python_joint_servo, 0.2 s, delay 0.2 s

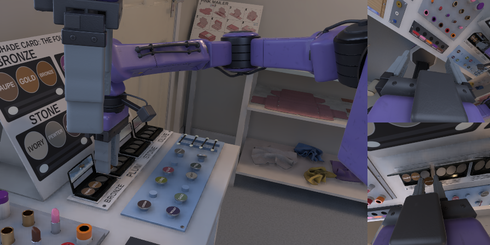R joints 67 62 108 97 -66 -108 91, 516 -331 42, -1 0 -100, -39 -92 1, 25. L joints 146 -5 38 72 11 -93 67, 514 1 294, 0 0 -100, 0 -100 0, 94. Torso joints 623. Base. Camera 480 336 409, -16 -92 -37, -99 13 10
right.servo_j([1.174, 1.083, 1.879, 1.689, -1.150, -1.891, 1.583])
right.gripper.move(0.025)
left.servo_j([2.553, -0.086, 0.670, 1.263, 0.187, -1.629, 1.168])
left.gripper.move(0.094)
torso.move(0.623)
base.move(0.000, 0.000, 0.000)

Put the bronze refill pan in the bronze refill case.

right.servo_j([1.176, 1.048, 1.871, 1.651, -1.175, -1.867, 1.579])
right.gripper.move(0.022)
left.servo_j([2.553, -0.086, 0.670, 1.263, 0.188, -1.630, 1.168])
